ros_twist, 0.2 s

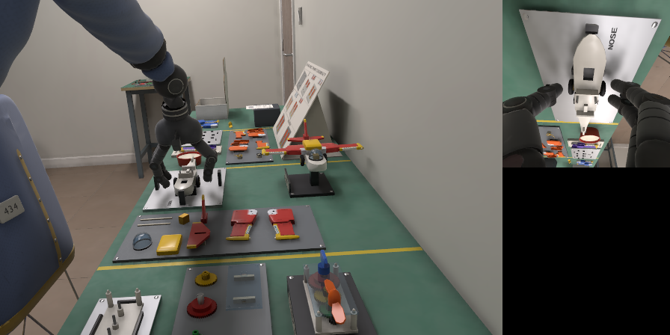R 496 161 43, -2 29 -96, -100 -5 1, 83, tips 0 -54 177, 15 52 178, -15 52 178. Base. Camera 728 -858 398, -6 95 -32, 100 4 -6

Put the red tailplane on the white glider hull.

twist: {linear: {x: -0.001, y: -0.004, z: 0.062}, angular: {x: 0.00, y: 0.00, z: 0.00}}
gripper: {position: 0.084}
thumb: {thumb_x: 0.000, thumb_y: 0.000, thumb_z: 0.000}
index: {index_x: 0.000, index_y: 0.000, index_z: 0.000}
middle: {middle_x: 0.000, middle_y: 0.000, middle_z: 0.000}
cmd_vel: {linear: {x: 0.000, y: 0.000}, angular: {z: 0.00}}
